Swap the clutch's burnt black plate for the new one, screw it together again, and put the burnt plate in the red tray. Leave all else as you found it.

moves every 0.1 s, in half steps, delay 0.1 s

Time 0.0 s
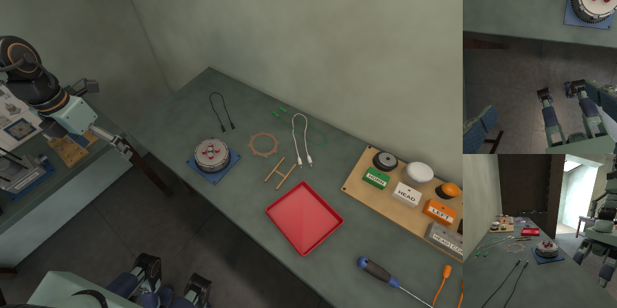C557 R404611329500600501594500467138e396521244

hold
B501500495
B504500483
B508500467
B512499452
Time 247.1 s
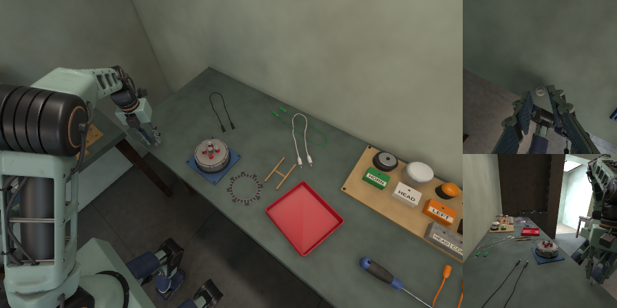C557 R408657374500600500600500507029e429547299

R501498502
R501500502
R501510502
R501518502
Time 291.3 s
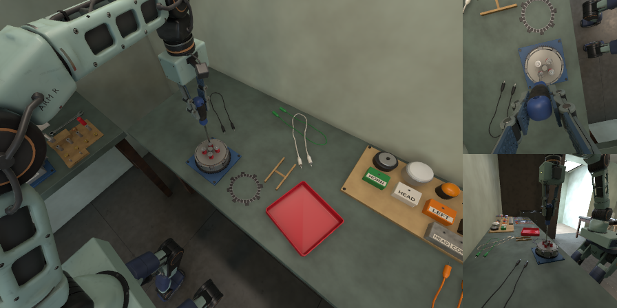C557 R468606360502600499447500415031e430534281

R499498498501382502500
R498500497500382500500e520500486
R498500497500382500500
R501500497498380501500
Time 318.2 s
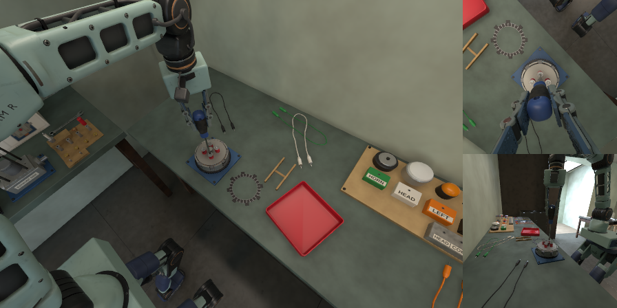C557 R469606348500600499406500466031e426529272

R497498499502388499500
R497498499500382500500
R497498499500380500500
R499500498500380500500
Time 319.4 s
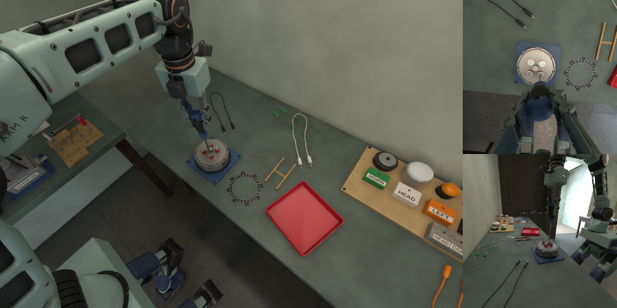C557 R469605347500600501597500478031e432529267

R503498498501380502500
R502500499500380500500
R502500499502380499500
R502500499500380500500
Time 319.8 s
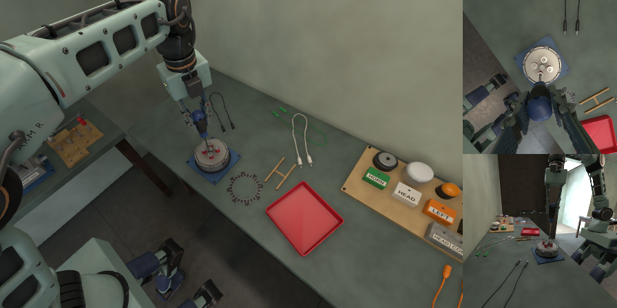C557 R469605347500600501578500562031e436529265

R503500501500382500500
R502500503500384500500
R501498502502402499500
R503500501503422501500
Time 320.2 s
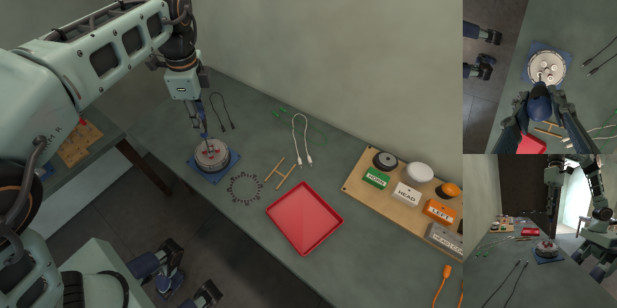C557 R469605347499600500511500599031e441531265

R500508500501454502500
R500516500
R500514500
hold
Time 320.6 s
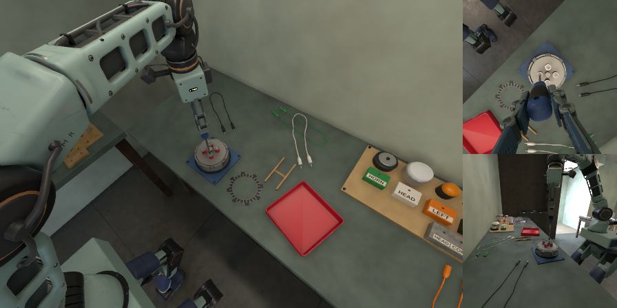C557 R470607347499600500464500593031e443532264

R500506500500500500500
hold
R500506500500508500500
R500506500500550500500
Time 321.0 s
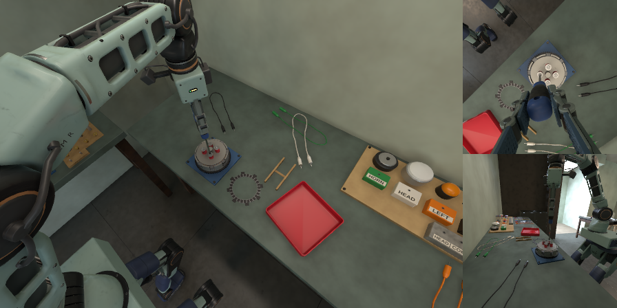C557 R469607347500600500464500593031e443532264

R500506500500592500500e488496504
R497506499498612501500
R497506499498616501500
R496506501500618500500
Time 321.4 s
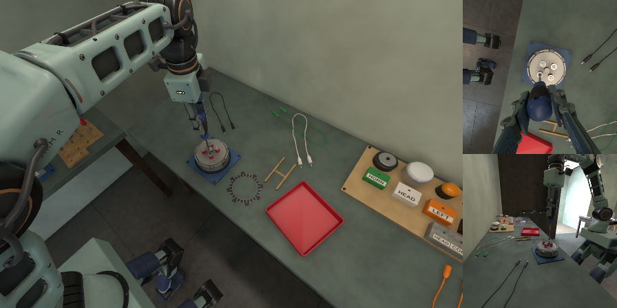C557 R469607347499600501529500596031e440531264

R497506502500618500500
R497506502498618501500
R498506504498618501500
R497506502500618500500
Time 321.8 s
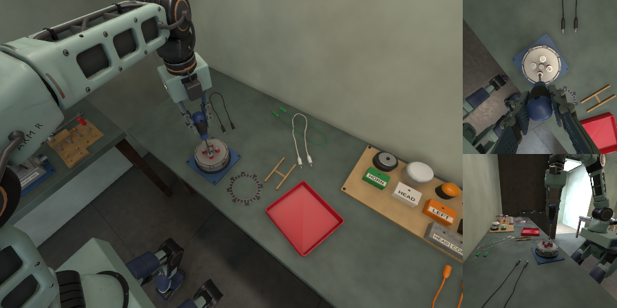C557 R469607347500600501592500539031e436529266

R497506502501616502500
R498506504501618502500
R498506504501618502500
R499506506500618500500
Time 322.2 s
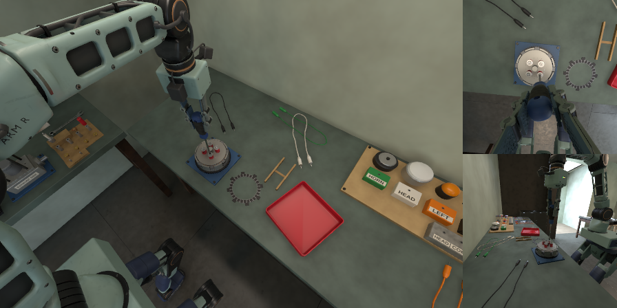C557 R469607347501600500590500455031e432529268

R499506506501616502500
R499506506501616502500
R501506504503616501500
R501506504503616501500
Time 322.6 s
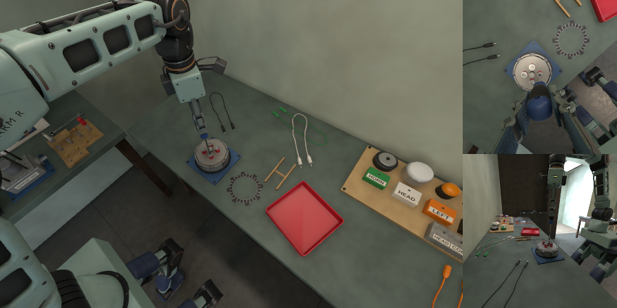C557 R469607347501600500525499403031e429529270

R501506504503618501500e495500503
R501506504500620500500
R502506503502620499500
R502506503502618499500
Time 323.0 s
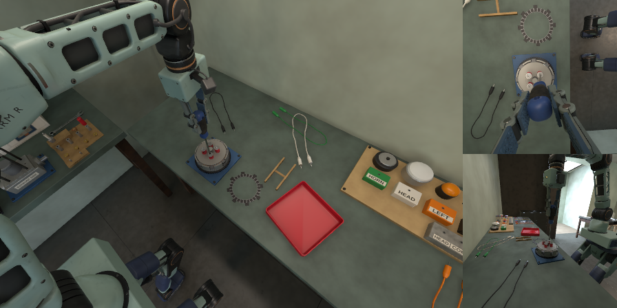C557 R469607348500600499441499419031e428529271

R502504503502608499500
R501498502500568500500
R501490502502518499500
R498488501503456501500
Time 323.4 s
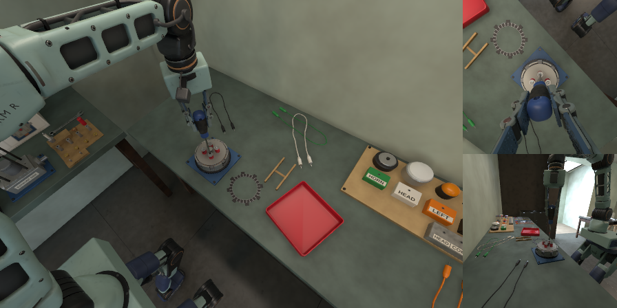C557 R469607348500600499406500467031e426529273

R498492501503408501500
R500498500500384500500
R497500499500382500500
R497500499500382500500
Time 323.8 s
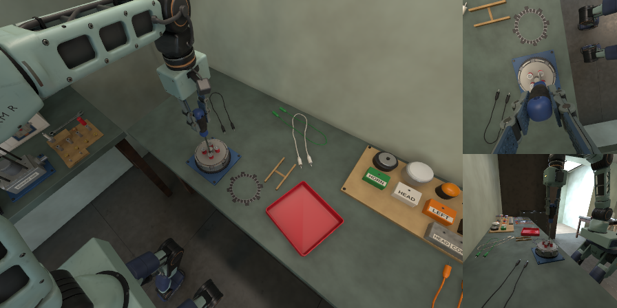C557 R469606348500600500447500415031e427529271

R499498498500380500500
R499498498501380502500
R498500497501382502500
R499500496502382499500e515498487
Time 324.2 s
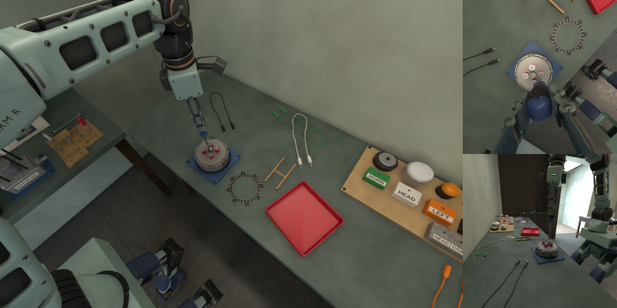C557 R469605348500600500533500406031e429529270

R501500497502382499500
R501500497500382500500
R500500500500382500500
R502498499500382500500
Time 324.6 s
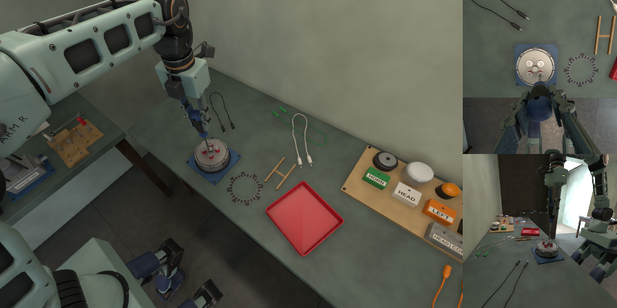C557 R468606347500600501595500468031e432529267

R502498496501382502500
R503500498501380502500
R502500499500382500500
R503500501502380499500
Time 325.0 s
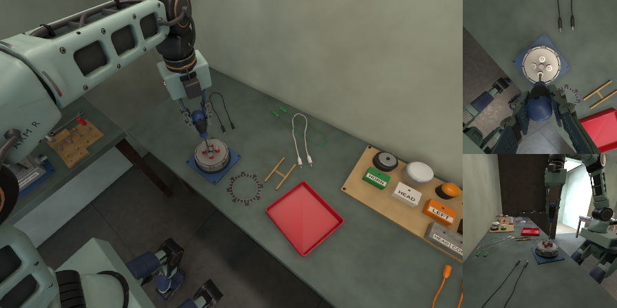C557 R469605347499600501584500554031e435529266

R503498501502382499500
R503500501502380499500
R501500502500384500500e527508493
R501500502500400500500
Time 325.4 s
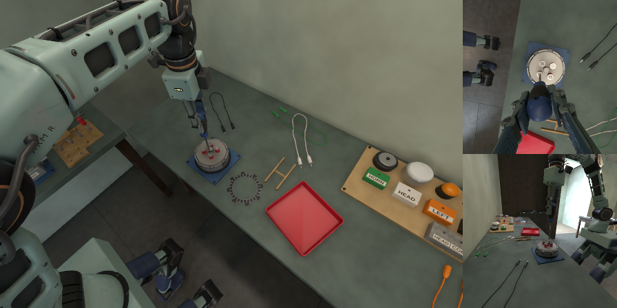C557 R469605347500600501512500599031e439530265

R503500501501422502500
R500508500501456502500
R500516500500484500500
R500514500
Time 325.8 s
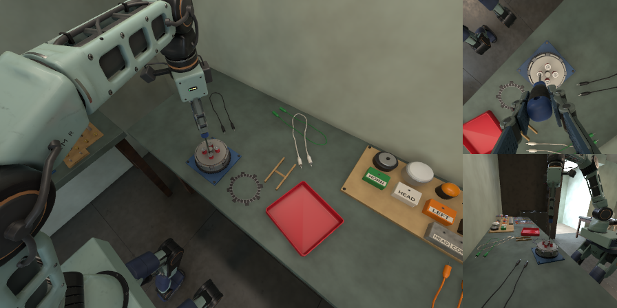C557 R470606347499600500465499594031e443532264

hold
hold
R500506500500548500500
R499506498500596500500
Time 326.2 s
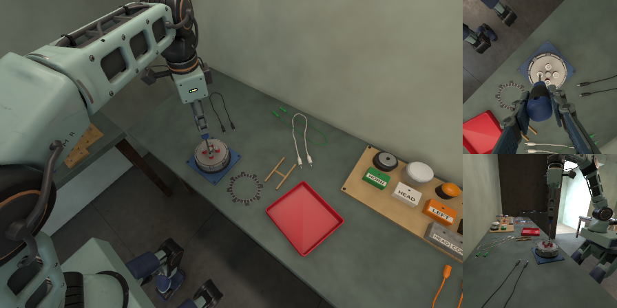C557 R470607347499600500468500595031e443532264

R497506499500614500500
R496506501500616500500
R497506502498616501500
R497508502498614501500
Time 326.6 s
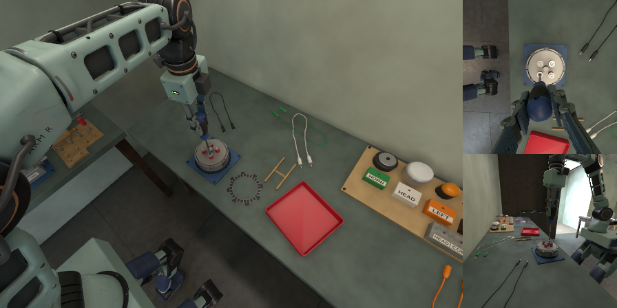C557 R469607347500600501549499587031e438530265

R497508502500596500500
R497508502501580502500
R499508503501566502500
R499508503501562502500
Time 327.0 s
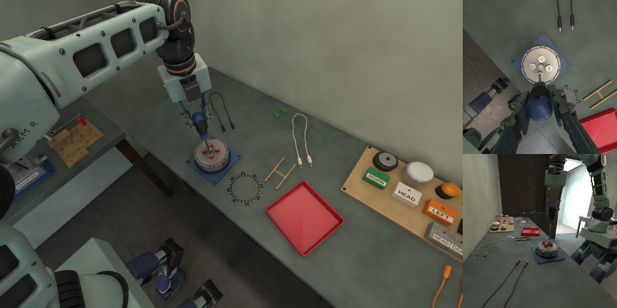C557 R469607347500600501593500538031e435529266

R498508501500560500500
R498508501500558500500
R498508501498560501500
R498508501499556503500
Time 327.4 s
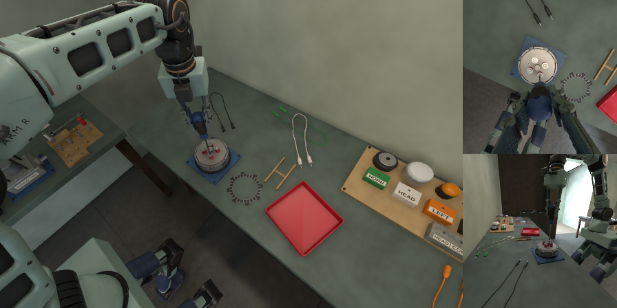C557 R469607347501600501600499501031e433528267

R498508501501544502500
R500500500500488500500
R501500502
hold
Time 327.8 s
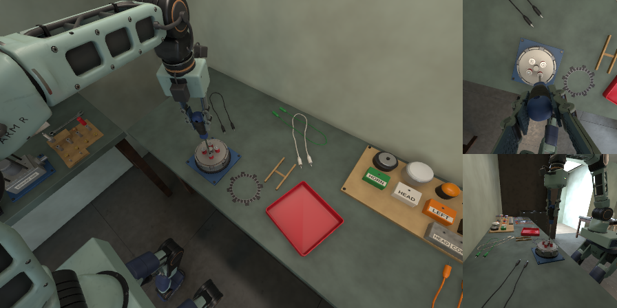C557 R469607347501600501599499487031e432528267

R500500500
hold
R500498500
R500494500
R500488500
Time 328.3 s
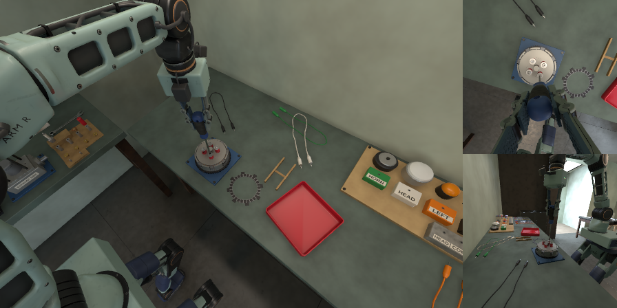C557 R469607347500600501599500487031e432529268

R500482500
R499482503500486500500
R498490504500446500500
R495498503498410501500
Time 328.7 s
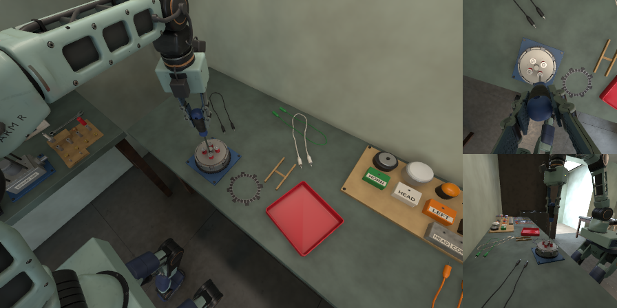C557 R469604347501600501599500488031e432528267

R490500507500396500500
R488500511500394500500
R485500513500394500500
R485502513501392502500
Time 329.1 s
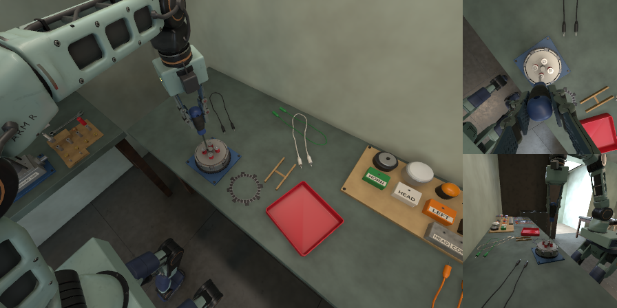C557 R467604349500600500581500559031e434529268

R485502513501392502500
R486500512500394500500
R490500510500394500500
R495502506501406502500e523510498
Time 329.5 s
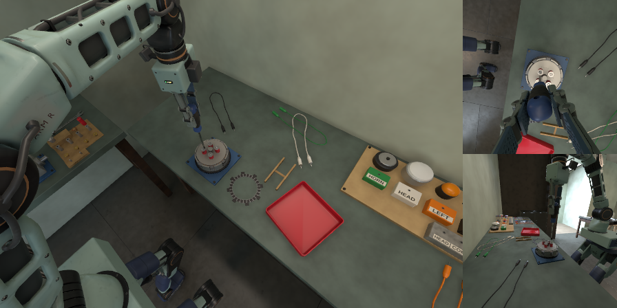C557 R464604352500600500513500599031e438531269

R498500504501446502500e518506497
R500500500500484500500
hold
R500500500
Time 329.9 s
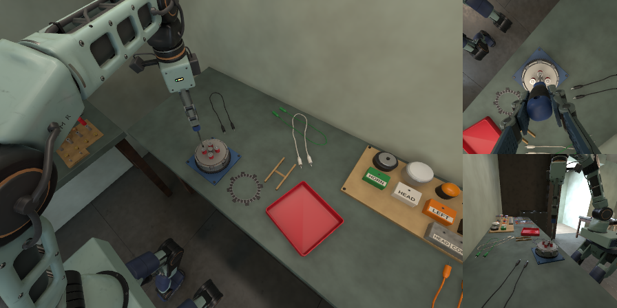C557 R463604353500600500469500595031e441532268

hold
R498502501501500502500
R497504499
R500506500
R500508500
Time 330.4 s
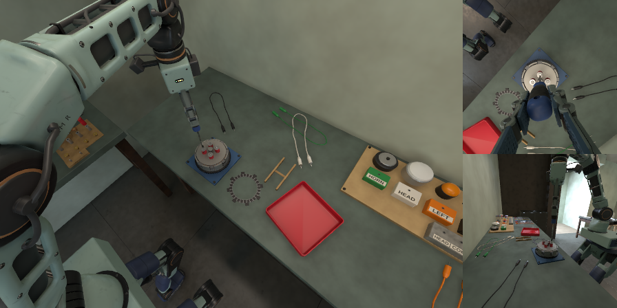C557 R463605353499600500469500595031e441532268

R500508500
R500506500
hold
hold
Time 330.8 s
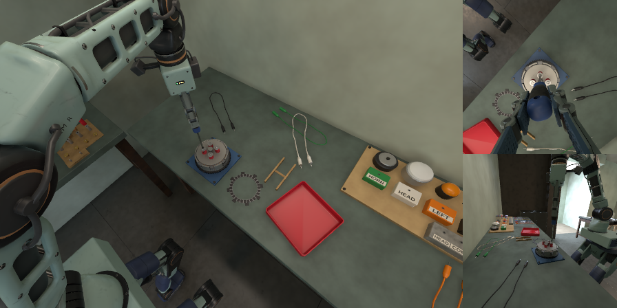C557 R463606353499600500469500595031e441532268

R500504500500546500500
R500506500500594500500
R500508500500614500500
R500506500499614498500
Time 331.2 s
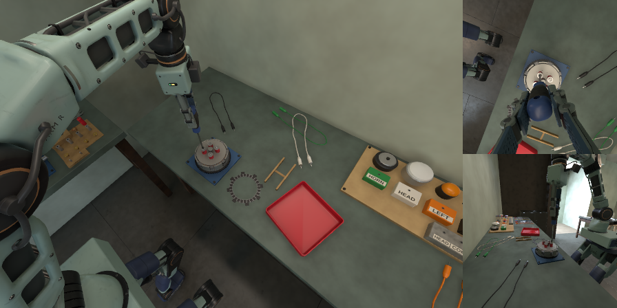C557 R463606352499600500503500600031e439532269

R498506501499614498500
R497506499499614498500
R499506498500614500500
R499506498500616500500
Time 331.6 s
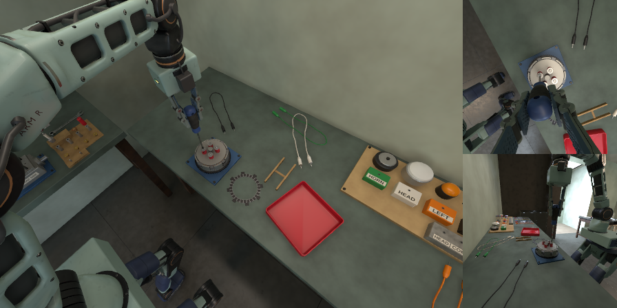C557 R462606352500600501584499555031e434530269

R498506501498614501500
R498506501498612501500
R498506501498614501500
R497506499500616500500
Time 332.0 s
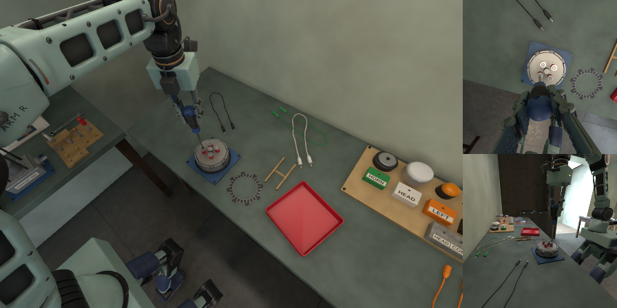C557 R462606352501600501596500473031e430529270

R497506502500614500500
R498506501500614500500
R498506501498614501500
R498506501500616500500
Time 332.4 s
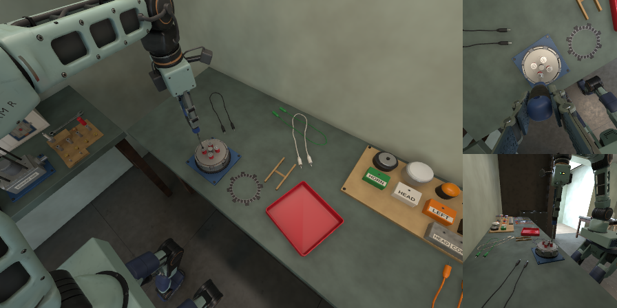C557 R462606352502600501552500415031e427528272

R498506501500616500500e497502507
R499506503500614500500
R499506503501614502500
R499506503500614500500
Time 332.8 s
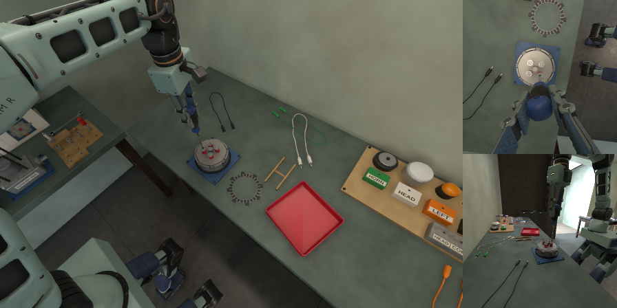C557 R462606353502600500460500408031e426529273

R499506503500616500500
R501504502500606500500
R500498500501568502500
R498490501501518502500
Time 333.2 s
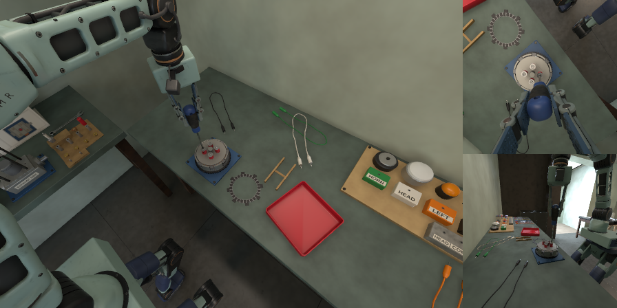C557 R463606353501600499407500464031e424529276

R498488501500454500500
R497492499500406500500
R499498498501386502500
R501500497501384502500
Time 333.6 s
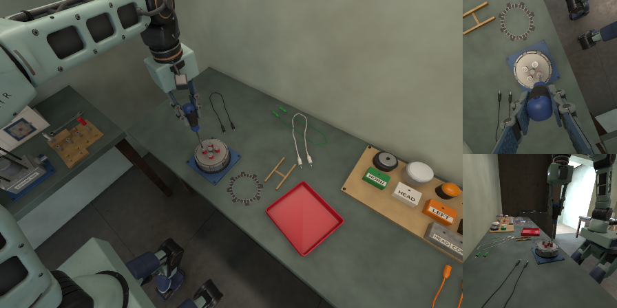C557 R462605353501600499430500428031e424529275

R502500499500382500500
R500500500500380500500
R499500498500380500500
R501498497501382502500
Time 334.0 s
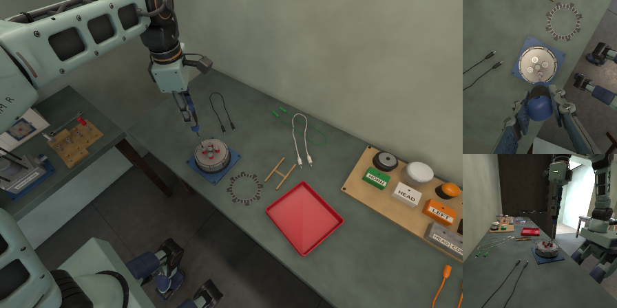C557 R462605353502600500512500401031e426529273

R501498497501382502500
R502500499500380500500
R500500500500380500500
R500498500500382500500
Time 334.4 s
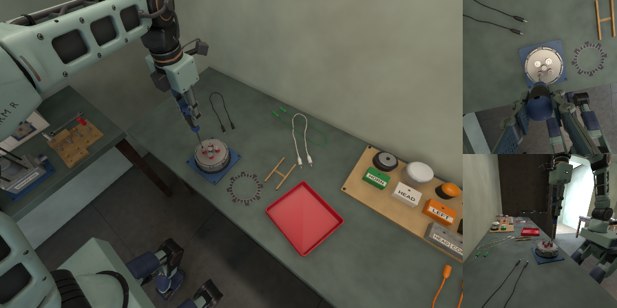C557 R462605352501600501585500447031e428528271

R502498499501382502500
R502500499501380502500e524506493
R503500501500382500500
R503498501500382500500
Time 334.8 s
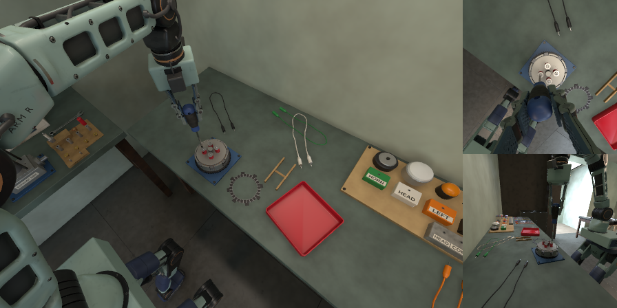C557 R462605352499600501594500534031e432529270

R501498502500382500500
R501500502503382501500
R500500500501380502500
R500500500500384500500
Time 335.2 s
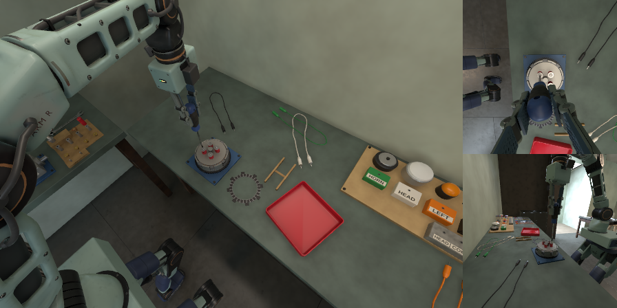C557 R463604353499600501533500594031e436531269

R501500502500400500500
R501500502501422502500
R500508500501456502500
R497516499
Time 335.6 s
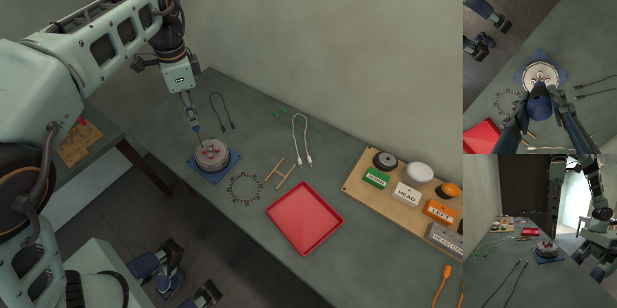C557 R463605353499600500467500594031e440532269

R497514499
R500504500500500500500
hold
hold
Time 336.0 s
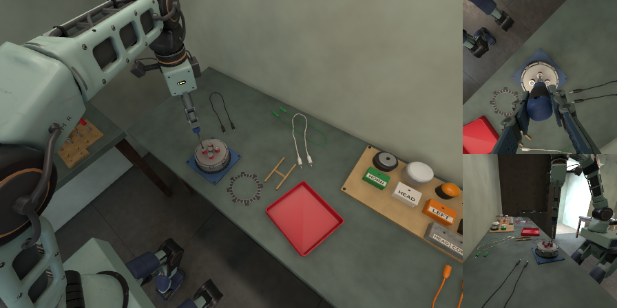C557 R463606353499600500464500593031e441532269

R500504500500548500500
R500506500499598498500
R499506498499614498500
R499506498499616498500
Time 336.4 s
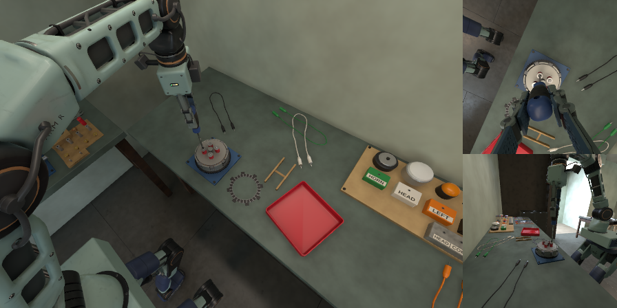C557 R463606353499600500508500600031e439532269

R499506498500618500500
R500506500498618501500
R498506501498616501500
R497506499497618499500
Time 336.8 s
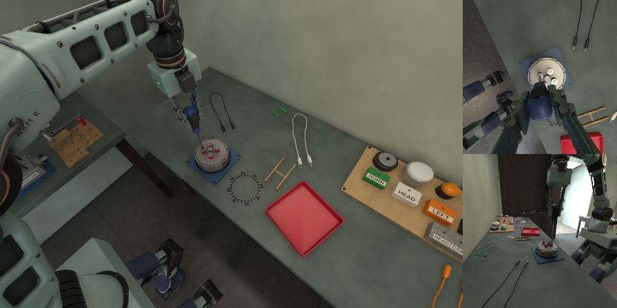C557 R463606352499600502581499559031e434530269

R497506499497618499500
R497506499498618501500e491498504
R497506499498618501500
R497506499498616501500
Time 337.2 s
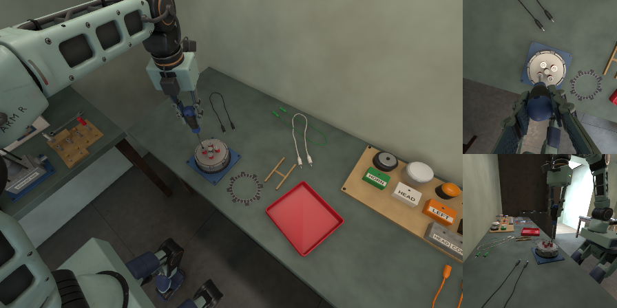C557 R462606352501600502597499476031e430529270

R497506502498618501500
R497506502499616503500
R497506502499618503500
R497506502501618502500
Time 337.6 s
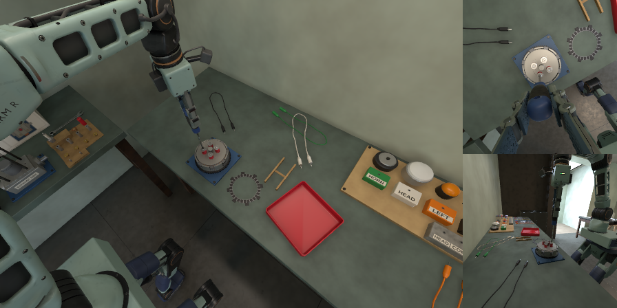C557 R462606352502600501554500416031e427529272

R497506502500618500500
R499506503500618500500
R499506503501616502500
R499506503501618502500
